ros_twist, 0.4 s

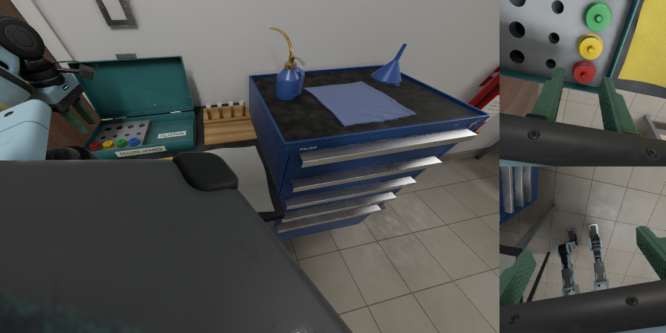R 499 -118 345, 1 0 -100, 0 -100 0, 110. L 27 682 106, 0 1 -100, -42 -91 -1, 37. Base. Head 54 49. Camera 177 63 394, 38 54 -75, 81 -58 0

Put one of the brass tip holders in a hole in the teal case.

right_twist: {linear: {x: 0.000, y: 0.000, z: 0.000}, angular: {x: 0.00, y: 0.00, z: 0.00}}
right_gripper: {position: 0.110}
left_twist: {linear: {x: 0.168, y: -0.022, z: 0.011}, angular: {x: 0.00, y: 0.00, z: 0.00}}
left_gripper: {position: 0.037}
cmd_vel: {linear: {x: 0.000, y: 0.000}, angular: {z: 0.000}}
head: {pan: 0.00, tilt: 0.00}
